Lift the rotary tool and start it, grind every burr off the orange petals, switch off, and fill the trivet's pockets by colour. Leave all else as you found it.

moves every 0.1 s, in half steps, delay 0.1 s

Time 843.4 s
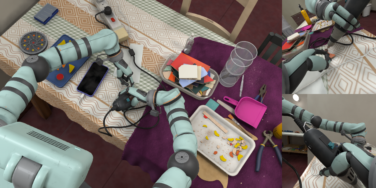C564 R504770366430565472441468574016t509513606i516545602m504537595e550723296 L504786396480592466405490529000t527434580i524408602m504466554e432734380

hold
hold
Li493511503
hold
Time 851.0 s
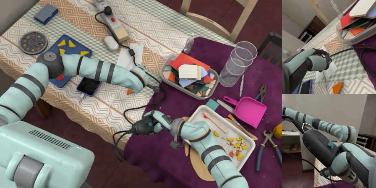C564 R524752338429569486460476588015t509513606i516545602m504537594e579699259 L523779397500600500489500401000t527444591i521408602m505466555e445724378

Lt488553508i493503501
Lt491538498m500498504
Lt495520496m500498503
hold
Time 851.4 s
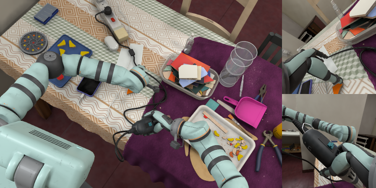C564 R524752338429569486460476588015t509513606i516545602m504537594e579699259 L523779397500600500489500401050t515500606i513410604m505465560e445724378

Lt499501500i500502501
L492498494500498500500t499489501i500507502
L486498486500494500500t500484501i500512502
L474502475500488500500t500487500i500511501
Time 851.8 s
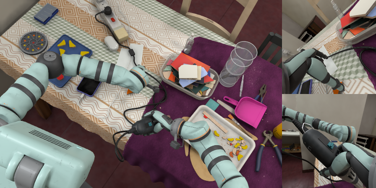C564 R524752338429569486460476588015t509513606i516545602m504537594e579699259 L523779396500600500490500401056t513506604i513413605m505463562e445724378

L463504466500482500500t500490500i500511500
L464504470500484500500t500489500i500510500
L473502478500488500500t500487500i500510500
L484500487t500489500i500510500
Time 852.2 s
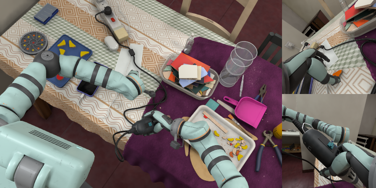C564 R524752337429569486460476588015t509513606i516545602m504537594e579699259 L516781391501600500500500400032t513490605i513428606m505463562e442725379

Li500511500
L497496497t500496499i500507499m500500499
Lt500501500i500502500m499500500
Lt500497499i500506499m499500500
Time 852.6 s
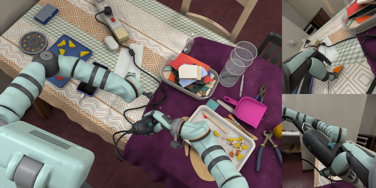C564 R524752338429569486460476588015t509513606i516545602m504537594e579699259 L514781389500600500503500400015t513479604i513441605m505463562e442725380

L499500498500498500500t501486496i502516496m500500498
L499510498t500497499i500504499m501500500
L497516497501500502500t499503501i499495501
L497518497
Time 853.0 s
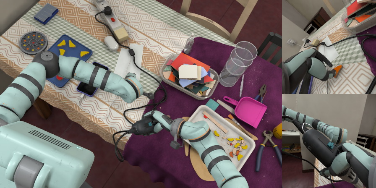C564 R524752338429569486460476588015t509513606i516545602m504537594e579699259 L515783389500600500504500400004t513473603i514449604m505463561e442726379

L499516498
L499510498i500499500
L497504497
L496500498
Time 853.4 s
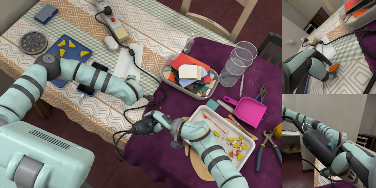C564 R524752338429569486460476588015t509513606i516545602m504537594e579699259 L515787389499600500503500400013t512478604i513442605m506463562e443728378

L497498500
hold
hold
Lt501494500i500504500
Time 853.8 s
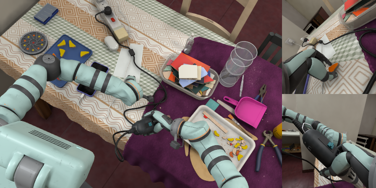C564 R524752338429569486460476588015t509513606i516545602m504537594e579699259 L515787389500600500503500400013t512479605i513443605m506463562e443728378

hold
Lt500495500i500504500
hold
Lt500497499i500504499
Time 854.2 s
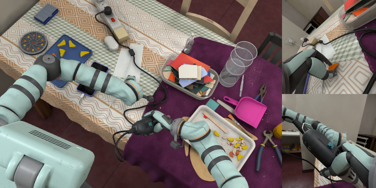C564 R524752338429569486460476588015t509513606i516545602m504537594e579699259 L515787389500600500503500400008t513475605i513445605m506463562e443728378

Lm500500498
Lt501495499i501505499m500500497
hold
Lm500500497
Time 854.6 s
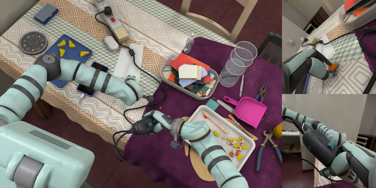C564 R524752338429569486460476588015t509513606i516545602m504537594e579699259 L515787389500600500503500400007t513474605i513446605m506463560e443728378

hold
hold
hold
hold
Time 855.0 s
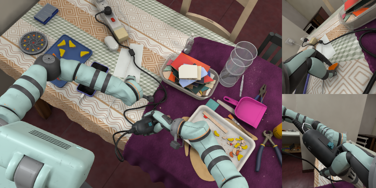C564 R524752338429569486460476588015t509513606i516545602m504537594e579699259 L515787389500600500503500400006t513474605i513446605m506463558e443728378

hold
L497494497500506500500
L497494497500514500500
L497494497500532500500
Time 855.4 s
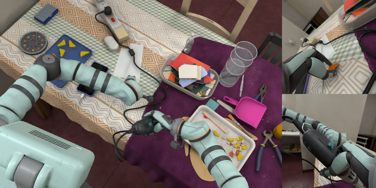C564 R524752338429569486460476588015t509513606i516545602m504537594e579699259 L515787389499600500500500400006t513474605i513446605m506463557e441728379

L498494494499548498500
L496496495499558498500e456492513
L496496495500562500500
L498496494500562500500
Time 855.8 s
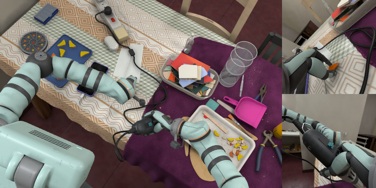C564 R524752338429569486460476588015t509513606i516545602m504537594e579699259 L514787389500600500469500405006t513474605i513446605m506463557e435727381

L498498494499562498500i500505499
L497496497499562498500
L496496495499562498500m500500499
L496496495499562498500
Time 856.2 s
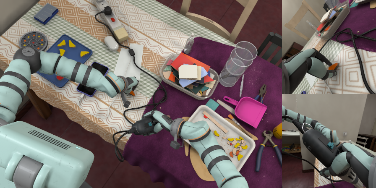C564 R524752338429569486460476588015t509513606i516545602m504537594e579699259 L514787388500600500429500429006t513474605i513446606m506463557e425726383

L496496495499562498500e484480506
L498498494500562500500
L498498494500562500500
L499496496500562500500
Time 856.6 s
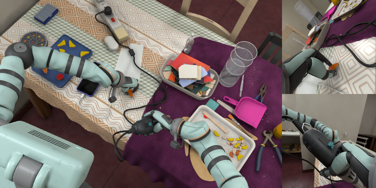C564 R523752338429569486460476588015t509513606i516545602m504537594e579699259 L514787387500600500405500469006t513474605i513447606m506463557e420722385

L497496497500562500500
L498496494500560500500
L498496494499556498500
L498498494499540498500
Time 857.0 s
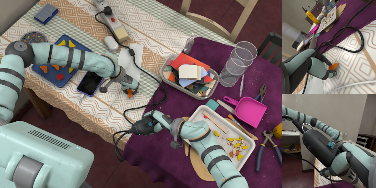C564 R524752338429569486460476588015t509513606i516545602m504537594e579699259 L514787386500600500401500515006t513474605i513447606m506463557e421721385

L498500494502522499500
L499498496502510499500
hold
hold
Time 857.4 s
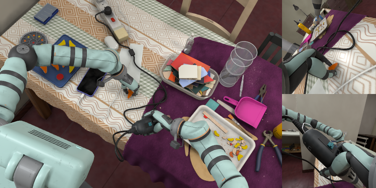C564 R524752338429569486460476588015t509513606i516545602m504537594e579699259 L514787386501600500406501534006t513474605i513447606m506463557e423724384

Lt500496499i501504499
Lt500499500i500501500
Lt500501500i500499500
Lt500501500i500499500
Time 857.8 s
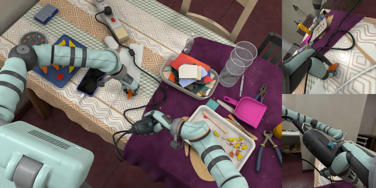C564 R524752338429569486460476588015t509513606i516545602m504537594e579699259 L514787386501600500406501535007t513474605i513446606m506463557e423724384

Lt500502500i500498500
Lt500503500i500497500
Lt500506500i500495500m500500501
Lm500501503
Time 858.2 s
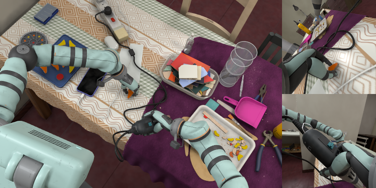C564 R524752338429569486460476588015t509513606i516545602m504537594e579699259 L514787386501600500406501535011t513477605i513443606m506463557e423724384

Li500498500m499500504
Lt500501500m499500504
Lm500500502
Lm500500502
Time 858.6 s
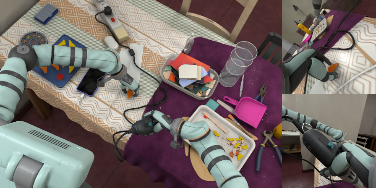C564 R524752338429569486460476588015t509513606i516545602m504537594e579699259 L514787386501600500406501535016t513481605i513440606m505464561e423724384

hold
hold
hold
hold
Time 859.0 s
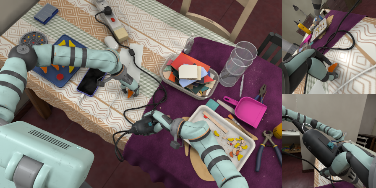C564 R524752338429569486460476588015t509513606i516545602m504537594e579699259 L514787386501600500406501535016t513481605i513440606m505464562e423724384

L499486498
L499478498501500502500
L497474497
L497474497
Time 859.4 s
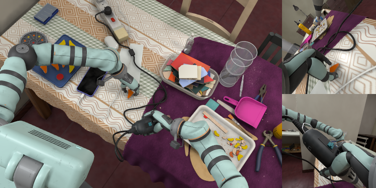C564 R524752338429569486460476588015t509513606i516545602m504537594e579699259 L514785386500600500406500535016t513481605i513440606m505464562e423723384

hold
L499492498
L499496498
hold
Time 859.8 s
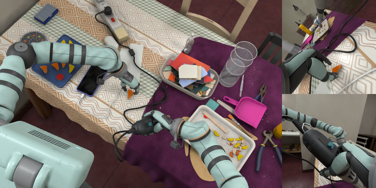C564 R524752338429569486460476588015t509513606i516545602m504537594e579699259 L514782386500600500406500535016t513481605i513440606m505464562e422721384

hold
Lt513494500i500494500m500499503
Lt534478493i500470496m499490527
Lt542462480i503454487m497454543
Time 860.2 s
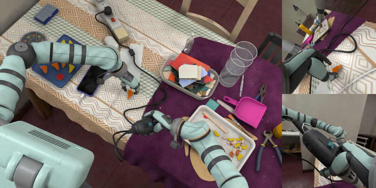C564 R524752338429569486460476588015t509513606i516545602m504537594e579699259 L514782386500600500406500535016t520478605i513437606m505464565e422721385

Lt530450467i508451478m497417524
Lt502449462i507470483m500418495
Lt490467475i506487490
Lt492487490i504495495m501491493
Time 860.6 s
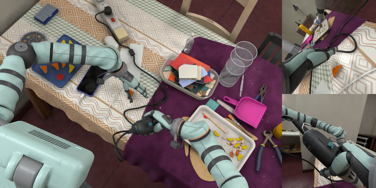C564 R524752338429569486460476588015t509513606i516545602m504537594e579699259 L514782386500600500406500535029t561429574i519386588m502389600e422721385

Lt497499501i503500500m500507505
Lt496507509i502509508m500546517
Lt489512514i502516513m501580495
Lt481516513i502518513m501577461
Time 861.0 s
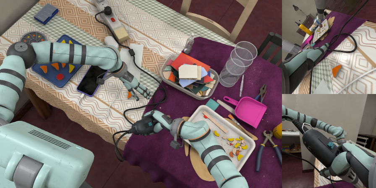C564 R524752338429569486460476588015t509513606i516545602m504537594e579699259 L514782386500600500406500535010t549419570i523388590m504404604e422721384

Lt481512507i501513508m499544450
Lt487506502i500509505m500511466
Lt494503500i500507503
Lt499502500m500500495
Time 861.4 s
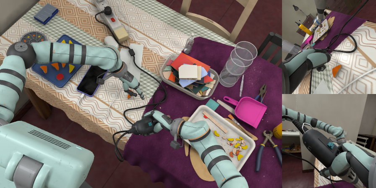C564 R524752338429569486460476588015t509513606i516545602m504537594e579699259 L514782386500600500406500535000t528432579i524404601m504466557e422721384

hold
L493496504495500504500t500502500
L487496509491502508500
L476496518482502516500
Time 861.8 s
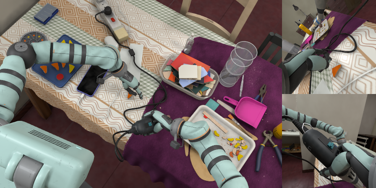C564 R524752338429569486460476588015t509513606i516545602m504537594e579699259 L513782386499600499406500535000t528434579i525408602m504466553e422721384

L465496527475504524500
L462496530472504526500
L462496530471504525500
L471494522477504519500
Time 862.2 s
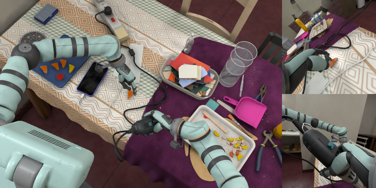C564 R524752338429569486460476588015t509513606i516545602m504537594e579699259 L506782392484597482408491538000t528435579i525408602m504466553e427722384

L482494513488502513500
L488496505495500507500
hold
hold
